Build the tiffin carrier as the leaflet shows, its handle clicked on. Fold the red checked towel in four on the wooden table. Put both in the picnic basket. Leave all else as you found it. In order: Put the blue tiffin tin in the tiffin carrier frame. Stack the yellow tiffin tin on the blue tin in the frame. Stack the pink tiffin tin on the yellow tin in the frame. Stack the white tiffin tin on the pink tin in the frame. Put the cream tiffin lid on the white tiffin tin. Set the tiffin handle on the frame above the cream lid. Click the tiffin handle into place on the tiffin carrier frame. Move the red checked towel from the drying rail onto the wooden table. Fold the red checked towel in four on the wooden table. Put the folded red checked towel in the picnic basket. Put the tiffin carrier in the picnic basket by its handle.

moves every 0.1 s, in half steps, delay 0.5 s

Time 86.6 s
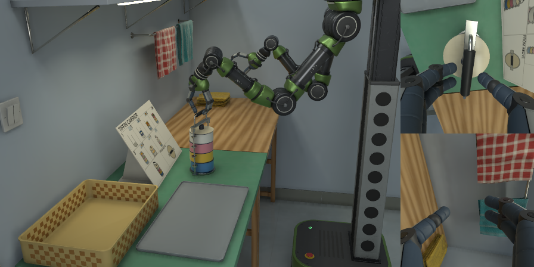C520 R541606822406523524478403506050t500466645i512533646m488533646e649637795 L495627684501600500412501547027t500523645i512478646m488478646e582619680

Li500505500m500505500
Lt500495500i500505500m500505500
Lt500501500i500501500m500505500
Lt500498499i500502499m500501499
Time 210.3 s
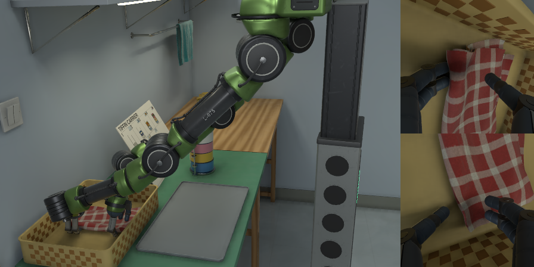C520 R426687559489592537529467590050t500466645i512533647m488533647e511600590 L389687568490585552509448585050t500534646i512467647m488467646e471610523

L504496500
R501494498 L504492498
R500488493 L503488492499500502500
R498480485499498502500 L501480484496500502500m500497500
R498468477496498502500 L498468477493500503500m500500499
R498452470491500503500 L496450469488500504500m500501499
R498436470486500503500 L496434469481500504500m500502500
R499414483481500504500 L497410482471500508500m500501500
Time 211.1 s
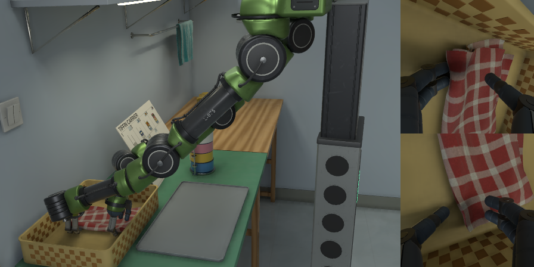C520 R426686558489592537529467590050t500466645i512533647m488533647e511600590 L389686568490585552509449585051t500534646i512467647m488466647e471611522

R504404498480500506500 L501400498466500509500
R505410508480500506500 L505410508469500508500
R506432509485500505500 L506432509475500505500
R504460505 L504460505
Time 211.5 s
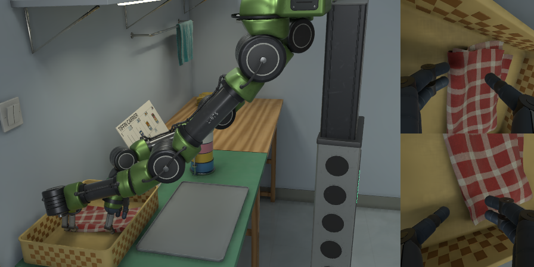C520 R425679553488593533529471591050t500466645i512533647m488533647e512602590 L388680563488588547510454588051t500534646i512467647m488466647e476615521

L502482501494500501500
hold
hold
R503498502
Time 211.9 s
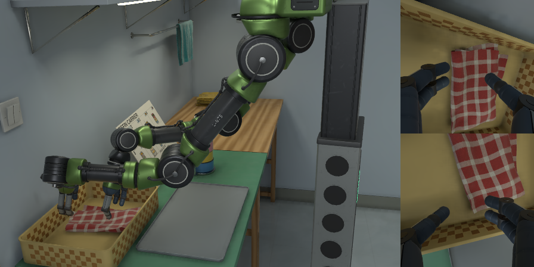C520 R425665553484596522530483594050t500466645i512533647m488533647e517609594 L387665562484594530512472595050t500534646i512467647m488467647e481619524

hold
hold
L504496505
R502500501
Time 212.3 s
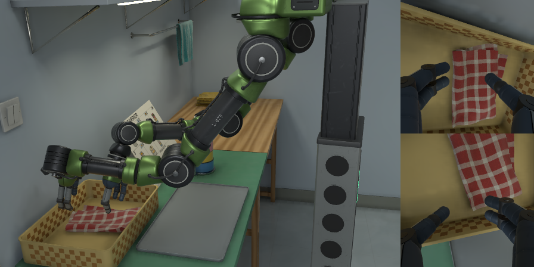C520 R425663553484596521530484594050t500466645i512533647m488533647e517610595 L387663562483595528512474596050t500534646i512467647m488467647e481619525

hold
hold
hold
R499492513 L501488503497504508500t500499500
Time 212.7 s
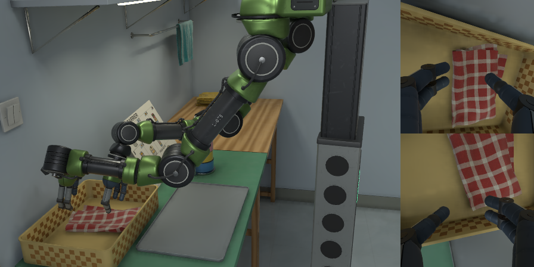C520 R425663553484596521530484594050t500466645i512533647m488533647e517610595 L387663562483595528512474596050t500534646i512467647m488467647e481619525

R492486531502500504500 L496476502494510517500t500494499i500504499m500504499
R484472561505500508500 L490454505490518534500t500497500i500503500m500503500
R479460591507502512500 L484432506486528548500t500494499i500505500m500505500
R477448618509502515500 L484412514482536562500t500501500i500500501m500501500
R479444634513502518500 L484398521479542570500i500499500
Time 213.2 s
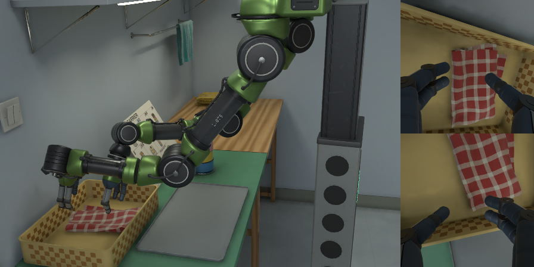C520 R425663553484596521530484594050t500466645i512533647m488533647e517610595 L387663563483594528513474596050t500534646i512467647m488467647e481619525

R486444641514502519500 L491392530477546573500m500499500
R491444644515504517500 L496390536474548574500
R497446645515504517500 L505390544472548573500
R504450645516504515500 L513392551472548570500
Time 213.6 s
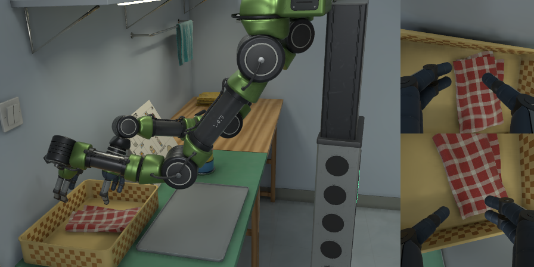C520 R421657566479595525532483593050t500466645i512533647m488533647e518613601 L384653563463590525531487594041t500529645i512471647m488471646e484621526

R513452646517504514500 L519394560470550569500
R520452646519506512500 L526396567470550569500
R527456648519506512500 L532402575468552568500
R533458645519506512500 L541408581468552565500
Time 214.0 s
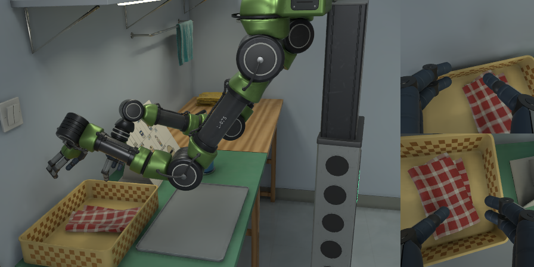C520 R418649588471590531534479592050t500466645i512533647m488533647e521617607 L382636568438574527553514584045t500532645i512469647m488470646e487623527

R540460645521504511500 L547416590466554564500
R546460643522506510500 L554422594466554564500
R552462641523506508500 L558430599465556563500
R558464639522506507500 L563438602463556562500
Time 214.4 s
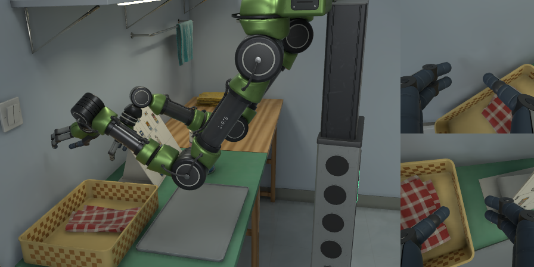C520 R420640613464584541538473588050t500466645i512533647m488533647e525622616 L384618578422550537561551561045t500532645i512469646m488470646e490625531

R565466636523506505500 L570448606462558559500
R568468634523506505500 L575458610461558558500
R575468631524506503500 L578468612460558555500
R580470627525506502500 L581478611460558555500
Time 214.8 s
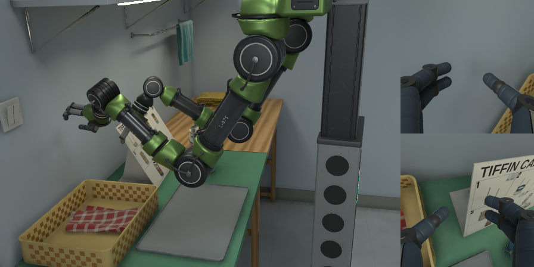C520 R427634638460576551543466584050t500466645i512533647m488533647e532626623 L392603594421528555550582529045t500532645i512469646m488470646e493625535

R586472626526506500500 L584488611459560552500
R590474622527506498500 L587496608459560550500
R595476618525504497500 L588504607457560548500
R600478614527504496500 L592512604455558547500
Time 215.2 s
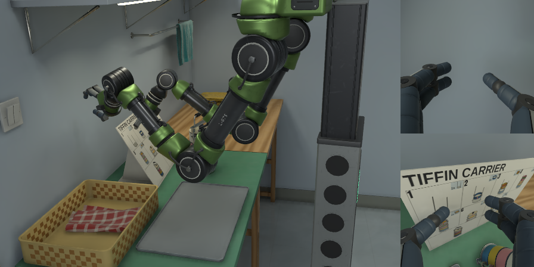C520 R437628661460568562546457577050t500466645i512533647m488533647e539629629 L404595612436517575522597496045t500532645i512469646m488470646e494625542

R605480610528504494500 L594518601456558546500
R610482606527506491500 L597524598455560545500
R614482599528506490500 L597530593455560545500
R619484595527506487500 L599534590453562544500
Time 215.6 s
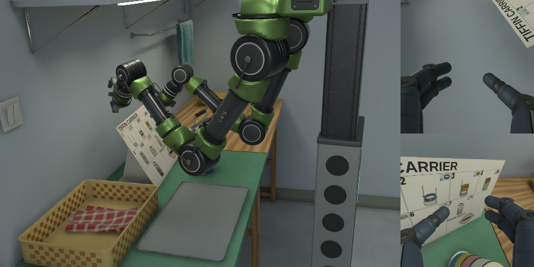C520 R454622686462556573549445568050t500466645i512533647m488533647e549633634 L421593634462522590481593469045t500532645i512469646m488470646e496623552

R623488590529504485500 L600538585452562545500
R628490586527504484500 L603540580450562544500
R629494580526504481500 L603542573450562544500
R633498574526504478500 L604542567450562541500
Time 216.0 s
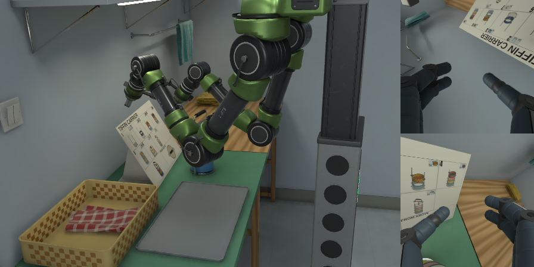C520 R470619702465547581548435559050t500466645i512533647m488533647e556635635 L435597649483537591449576460045t500532645i512469646m488470646e499621559

R638502567523502475500 L602540560450560541500
R641506562523502472500 L603538554449560543500
R644512554522502469500 L600534548449560543500
R645518548521502468500 L601530543449562543500
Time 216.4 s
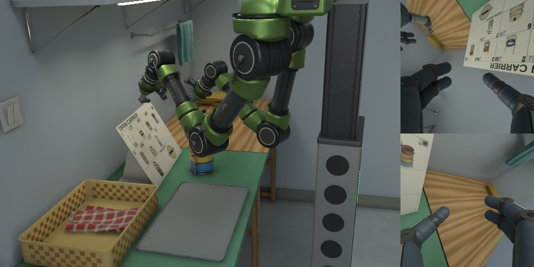C520 R494617720471535589541421545050t500466645i512533647m488533647e568637633 L455605665504563577416544469045t500532645i512469646m488470646e505616572

R646524539517500466500 L599526538449560543500
R646530532515500465500 L599522535450560544500
R639536520512498463500 L593516529452556541500
R627538513510498466500 L584508525456550539500
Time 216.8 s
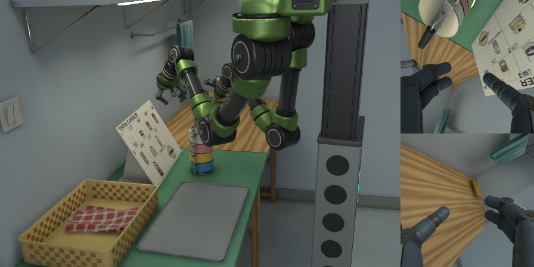C520 R518618732476527593528410533050t500466645i512533647m488533647e576638628 L472613675509585552401514493045t500532645i512469646m488470646e513612582

R598530503506498473500 L564504515466538531500
R567522500502500482500 L544500509477526521500
R534512498 L522500502488514511500
R514504497500502496500
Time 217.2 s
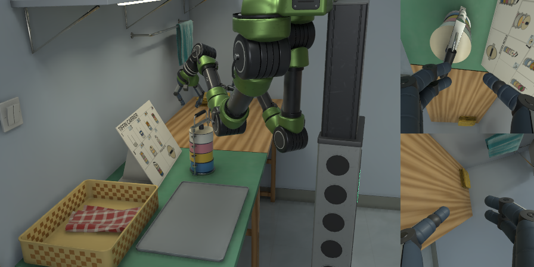C520 R540622738480523595512404525050t500466645i512533647m488533647e579638622 L487617680500597526403494524045t500532645i512469646m488470646e520608588

hold
hold
hold
hold
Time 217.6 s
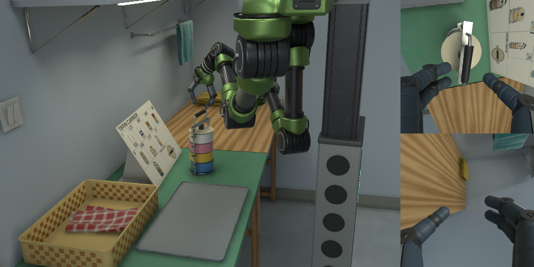C520 R556628739482523596496403523050t500466645i512533647m488533647e580638614 L498618683486599507413484547045t500532645i512469646m488470646e530604594

hold
R500498496 L500498496
R500498493 L500498493
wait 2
L500498496
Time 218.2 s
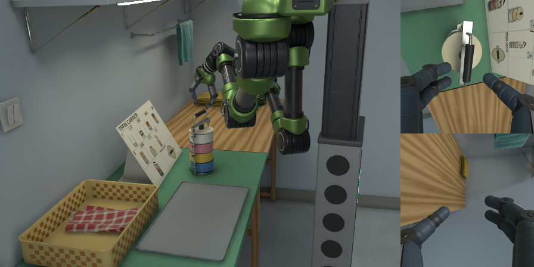C520 R557628739483523596495403523050t500466645i512533647m488533647e580638614 L498618683486599507414484548045t500532645i512469646m488470646e530604594

hold
hold
L498512499t500498500i500501500m500501500
L496526500501502498500t500492498i500507499m500506499
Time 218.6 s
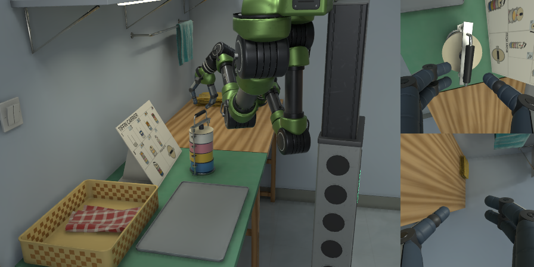C520 R556628738483523596495403523050t500466645i512533647m488533647e580638613 L498618683486599507414484548045t500532645i512469646m488470646e530604593

L493542500t500498500i500502500m500501500
L490546501t500491498i500508499m500508499
L492548502t500501501i500499500m500499500
L493546500t500494499i500505499m500505499
L496542500502500501500t500504502i500498501m500498501
L496534500t500503501
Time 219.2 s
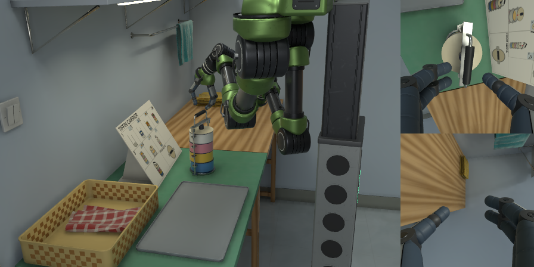C520 R557628738483523596495403523050t500466645i512533647m488533647e580638613 L497620683486599507414484548041t500529645i512471646m488471646e530605593

L498522499
hold
L502502497m500499500
L502500497t500496500i500505500m500504500
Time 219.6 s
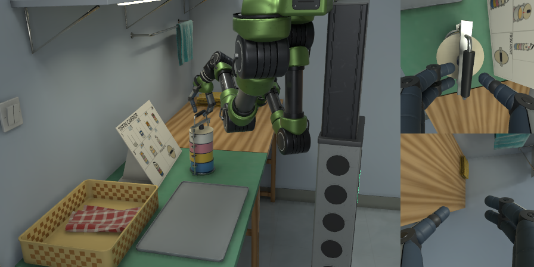C520 R556628738483523596495403523050t500466645i512533647m488533647e580638613 L495629684487599507414485548031t500524644i512475646m488476646e529607590

Lt500495500m500505500
Lt500495500i500506500m500505500
Lt500495500i500506500m500505500
Lt500495500i500505500m500505500
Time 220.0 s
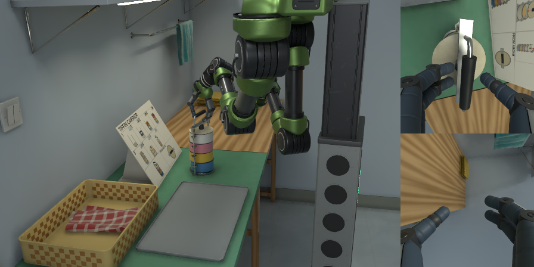C520 R557628738483523596495403523050t500466645i512533647m488533647e580638613 L495633684486599508414484548037t500528645i512473647m488474647e529608590

Lt500495500i500506500m500505500
Lt500495500i500506500m500505500
Lt500495500i500506500m500505500
Lt500495500i500506500m500505500
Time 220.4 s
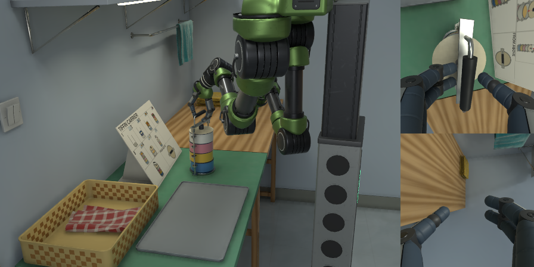C520 R557628738483523596495403523050t500466645i512533647m488533647e580638613 L495633684486599508414484548029t500523645i512478647m488478647e529608589

Lt500495500i500506500m500505500
Lt500495500i500506500m500505500
Lt500495500i500506500m500505500
Lt500495500i500505500m500505500
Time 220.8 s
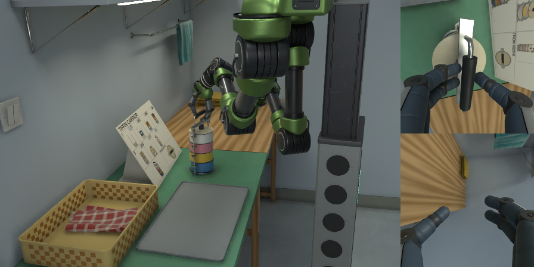C520 R556628738483523596495403523050t500466645i512533647m488533647e580638613 L495633684486599508414484548017t500518645i512484647m488483647e529608589

Lt500495500m500505500
Lt500497499i500503499m500502499
Lt500491496i500508497m500507497
Lt500485492i500514493m500512494
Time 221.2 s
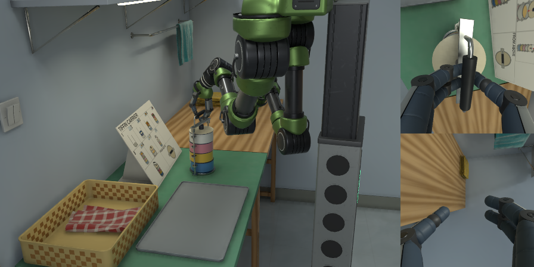C520 R556628738483523596495403523050t500466645i512533647m488533647e580638613 L495633684486599508414484548003t500511645i512492647m488489647e529608589

Lt500481489i500517491m500515493
L502498497t500484491i500514493m500512494
L502498497t500483490i500515492m500512494
L502496497
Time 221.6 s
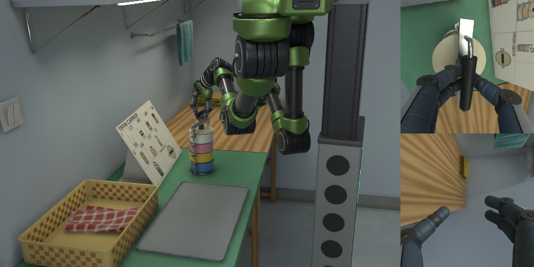C520 R556628738483523596495403523050t500466645i512533647m488533647e580638613 L495633684486599508414484548000t500507645i512495647m488494647e529608589

L502484497
L502470497
L504454498
L503436499502498504500
L504416498
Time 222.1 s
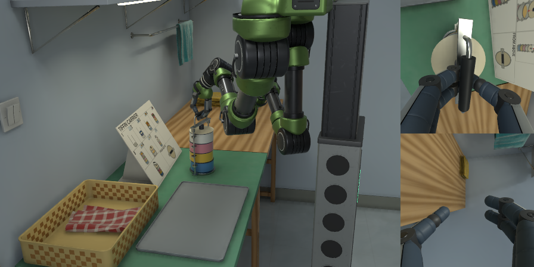C520 R556628738483523596495403523050t500466645i512533647m488533647e580638613 L495633684486599508414484548000t500503643i512499645m488498645e529608589

L502402497503500507500
L500394496503500507500
L498400492503500507500
L485414471504494505500
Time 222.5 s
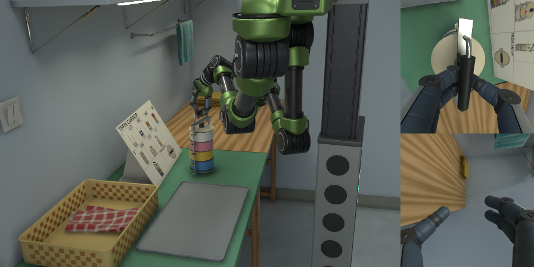C520 R556628738483523596495403523050t500466645i512533647m488533647e580638613 L495628684486599508414484548000t500503643i512499646m488498645e529607591

L471432446502488504500
L455456419502480504500
L445476401501476503500
L440490393499474502500
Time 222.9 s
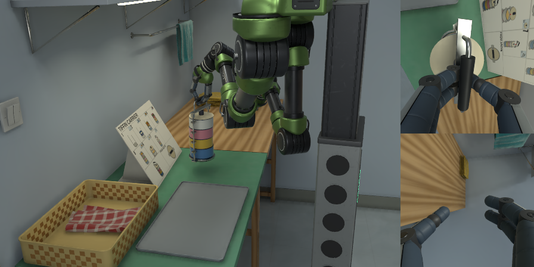C520 R557628738483523596495403523050t500466645i512533647m488533647e580638613 L495615684483598509414481548000t500503643i512499646m488498645e529604593

L437492391499472502500
L438492394500472500500
L438492394500472500500
L437492395498474499500
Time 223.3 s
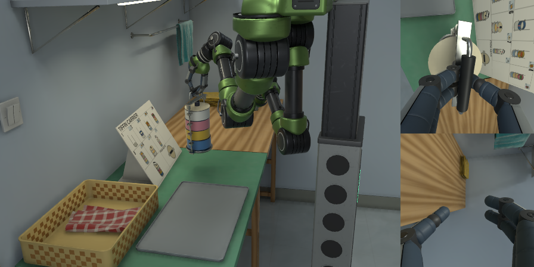C520 R556628738483523596495403523050t500466645i512533647m488533647e580638613 L489605675480597510411478541000t500503643i512499646m488498645e527604593

L437492395497474501500
L435492394499474502500
L435492394499474502500
L434492396499476502500
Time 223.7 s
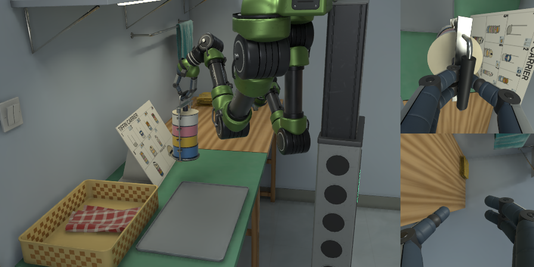C520 R556628738483523596495403523050t500466645i512533647m488533647e580638613 L477605655478597506406477524000t500503643i512499646m488498645e522612585

L434492396499476502500
L433494397500476500500
L433492397500476500500
L433492397500476500500
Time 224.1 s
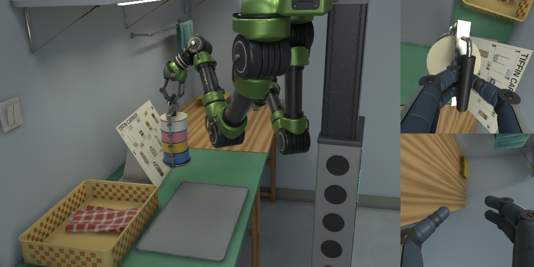C520 R556628738483523596495403523050t500466645i512533647m488533647e580638613 L466605640477597503403477511000t500503643i512499646m488498645e518615580

L433492397499476502500
L431492396499476502500
L431492396499476502500
L430492398500476500500
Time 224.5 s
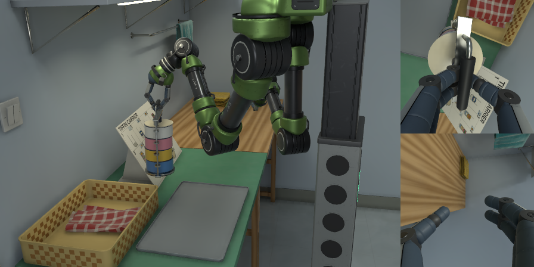C520 R556628738483523596495403523050t500466645i512533647m488533647e580638613 L454604622477597500403477497000t500503643i512499646m488498645e512618573

L430492398500476500500
L430492398499478502500
L429490400499478502500
L429490400499478502500
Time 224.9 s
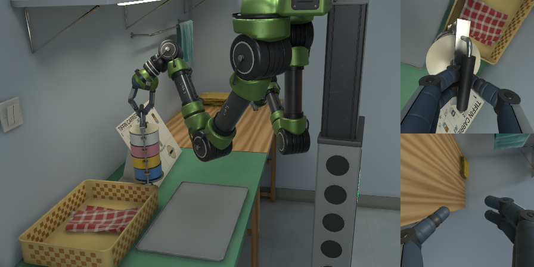C520 R556628738483523596495403523050t500466645i512533647m488533647e580638613 L440604603477597496405476482000t500503643i512499646m488498645e504620565

L429490400499478502500
L429492400499478502500
L428492401500478500500
L428492401500478500500
